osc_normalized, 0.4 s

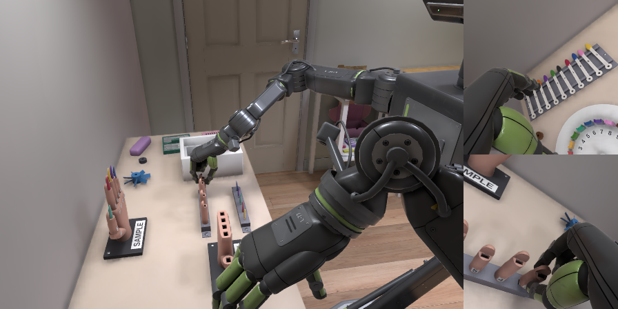R 563 -300 66, 12 0 -99, 98 -17 12, 6, tips 15 31 124, 16 60 126, 6 44 69, -10 40 61, -21 40 55. L 495 297 270, 0 0 -100, -100 0 0, 96, tips 15 12 123, 21 -106 124, 4 -106 125, -13 -107 122, -28 -104 102. Base. Camera 569 554 609, -10 -87 -47, -99 13 -3

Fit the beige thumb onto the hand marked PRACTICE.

[-0.001, 0.041, 0.493, 0.000, 0.000, 0.000, 1.00, 0.000, 0.000, 0.000, 0.000, 0.000, 0.000, 0.001, 0.001, -0.018, 0.001, 0.006, -0.015, -0.003, 0.006, -0.014, 0.000, 0.000, 0.000, 0.000, 0.000, 0.000, -1.00, 0.000, 0.000, 0.000, 0.000, 0.000, 0.000, 0.000, 0.000, 0.000, 0.000, 0.000, 0.000, 0.000, 0.000, 0.000, 0.000, 0.000, 0.000]
